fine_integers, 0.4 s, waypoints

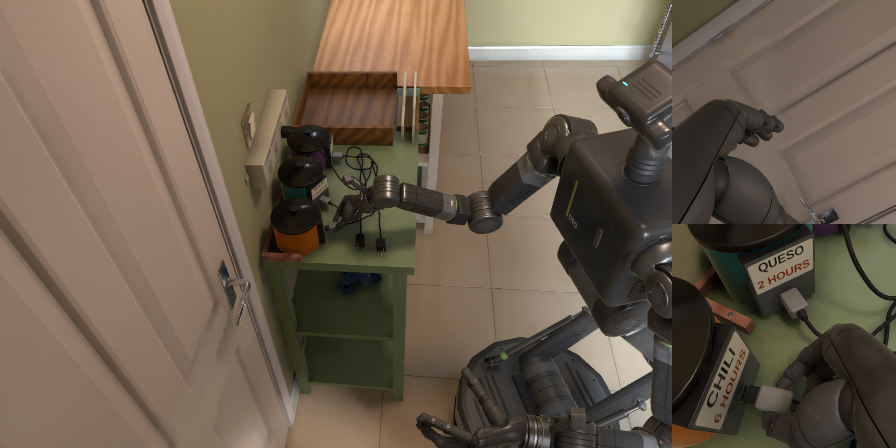R 568 -376 886, 64 19 -74, -2 -96 -27, 10, tips 15 30 125, 15 64 126, 7 44 66, -10 42 58, -22 41 53. L 477 301 1141, 55 -82 16, -83 -56 -2, 96, tips 15 12 123, 21 -106 124, 4 -106 125, -13 -107 122, -28 -104 102. Base. Camera 675 698 2056, -7 -68 -73, -98 18 -7
56765,-37642,88565,-27147,1689,-9784,975,1522,2952,12465,1500,6422,12559,678,4433,6568,-979,4186,5802,-2196,4069,5296,47668,30062,114088,14732,-8020,17539,9600,1503,1196,12310,2112,-10564,12424,397,-10617,12530,-1256,-10691,12154,-2815,-10437,10222,0,0,0

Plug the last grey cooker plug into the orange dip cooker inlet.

57498,-37728,88601,-27150,1737,-9755,0,1535,3623,12280,1592,5667,12363,674,4443,6595,-986,4185,5796,-2169,4068,5309,47637,30038,114083,14726,-8032,17547,9600,1501,1195,12310,2112,-10563,12425,397,-10616,12531,-1257,-10691,12154,-2815,-10436,10223,-13,5,-2
